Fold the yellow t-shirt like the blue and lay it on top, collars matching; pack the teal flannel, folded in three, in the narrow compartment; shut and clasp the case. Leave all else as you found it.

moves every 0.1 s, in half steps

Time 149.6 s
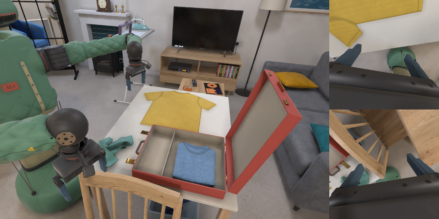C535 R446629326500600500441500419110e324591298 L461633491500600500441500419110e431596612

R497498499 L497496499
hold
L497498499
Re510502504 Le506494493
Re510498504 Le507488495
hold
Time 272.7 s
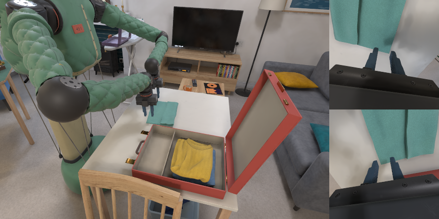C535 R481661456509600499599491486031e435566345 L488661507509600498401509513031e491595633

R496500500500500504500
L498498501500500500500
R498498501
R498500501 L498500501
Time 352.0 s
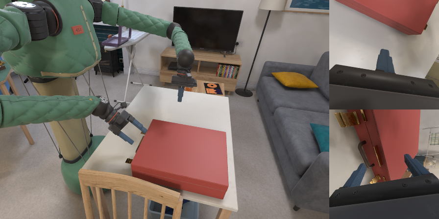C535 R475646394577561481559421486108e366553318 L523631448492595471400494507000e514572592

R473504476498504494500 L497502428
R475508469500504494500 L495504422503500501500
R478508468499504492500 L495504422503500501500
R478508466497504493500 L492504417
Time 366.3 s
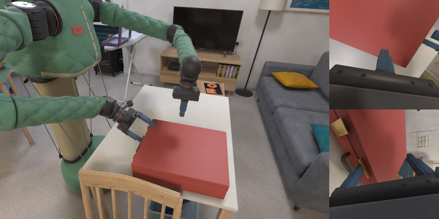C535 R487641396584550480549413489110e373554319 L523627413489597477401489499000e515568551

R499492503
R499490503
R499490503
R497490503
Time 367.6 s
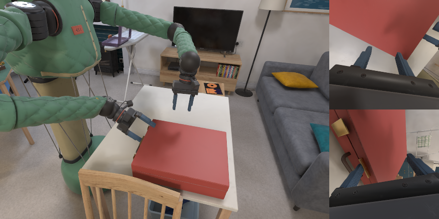C535 R486641396584550480549414489110e373554319 L523624421491597478401489493071e516567559

R499504503 L496476553502490499540
R494504502 L495474558503490501530e504488542
R490502502 L492474561503490501500e503486546
R479496502501500502500 L491474564503488501500
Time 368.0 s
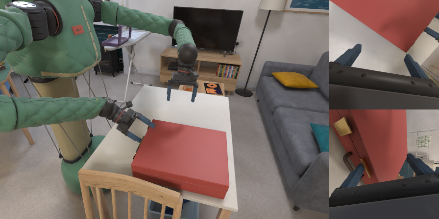C535 R485642396584550480549414489110e373554319 L522619434493597478402489485110e517564571

R468490502502500506500 L490476566502488499500
R462484502501500508500 L487476570502486499500
R463480500502500510500 L485478571503486501500
R464476497503500514500 L486480572503486501500e496488553
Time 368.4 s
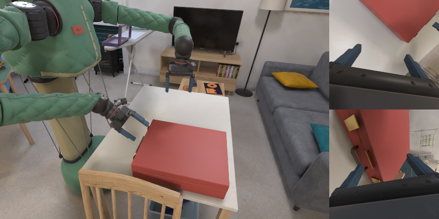C535 R478639396581556481555417487110e365552318 L520614448495598479404490474110e517562584

R465472493503500518500 L484480573503486501500
R466466490504500522500 L482480572502486499500
R466462486505500524500 L480482573502484499500
R466458486505500524500 L478482574504484499500
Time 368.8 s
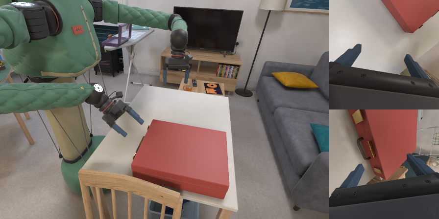C535 R471632393571569483567427484110e353547317 L516611464498598480407491463110e515559599

R468456485505500524500 L477484572504484499500
R470456484505500524500 L475486571502484499500
R470456484506500526500 L471486568502486499500e485490554
R472460485505500524500 L472488563502488499500
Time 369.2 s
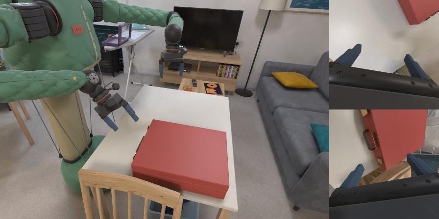C535 R464623389557581487579442482110e342544318 L511608478502598481412493453110e512557613

R475462486505500524500 L473488561502486499500
R476466488504500522500 L474490558503486501500
R478466489504500522500 L474490554502488499500
R481470490504500520500 L474494549502490499500
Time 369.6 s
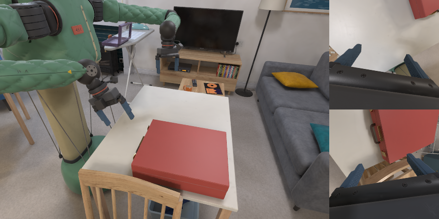C535 R459617386543590490587456480110e336543319 L505607489504598483417494445110e508556624

R484472493503500518500 L476494546502490499500
R487478494502500516500 L478494541502492499500
R490480496503500512500 L479494534502494499500
R493488499 L487496520
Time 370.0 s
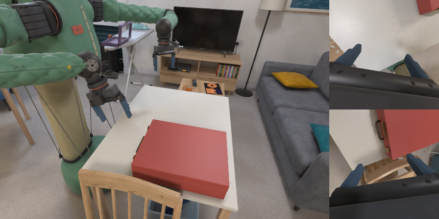C535 R457612385534594492591465479110e335542319 L501606497506599484420495440110e504555631

R496494500501502502500 L495498509500498500500
hold
hold
hold
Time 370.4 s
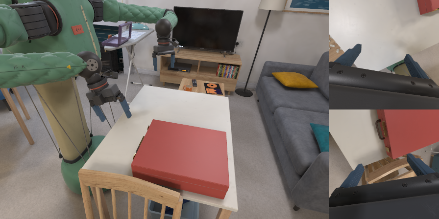C535 R457613385533594492591466478110e335542319 L501606497506599484420495440110e504555632

hold
hold
R497494503
hold
R499496503
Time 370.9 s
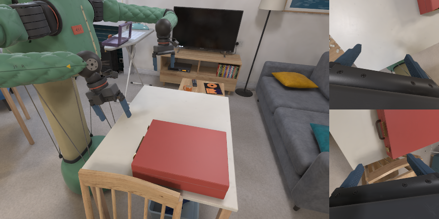C535 R457612385533594492591466478110e335542319 L501606497506599484420495440110e504555632

hold
hold
hold
hold
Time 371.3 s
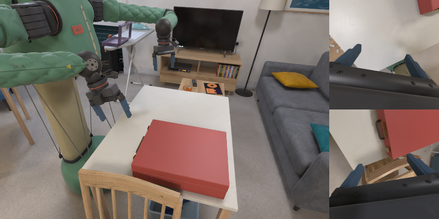C535 R457612385533594492591466478110e335542319 L501606497506599484420495440110e504555632

hold
hold
hold
hold
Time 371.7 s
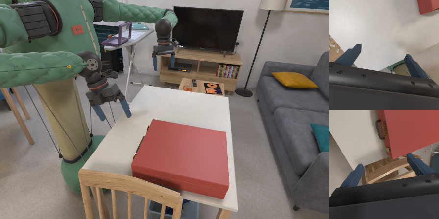C535 R457612385533594492591466478110e335542319 L501606497506599484420495440110e504555632

done
